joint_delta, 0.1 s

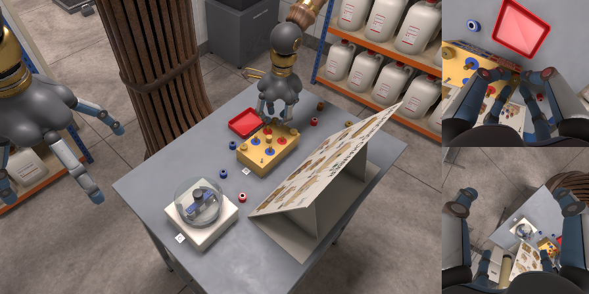R joints 107 106 -84 117 107 -88 -73, 412 -628 373, 0 0 -100, 10 99 0, 195, tips 0 -110 179, 109 0 179, 0 109 179, -109 0 179. L joints 11 105 -123 113 -89 54 -109, 522 -48 95, 0 0 -100, -90 44 0, 33, tips 0 27 179, 27 0 179, 0 -26 179, -26 0 179. Torso joints 402. Base. Camera 868 -687 816, -43 46 -78, 76 65 -5

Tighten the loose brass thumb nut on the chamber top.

R500500500500500500500500t500500500i500500500m500500500r500500500 L498496496497496499585499t500500500i500500500m500500500r500499500 B500500500
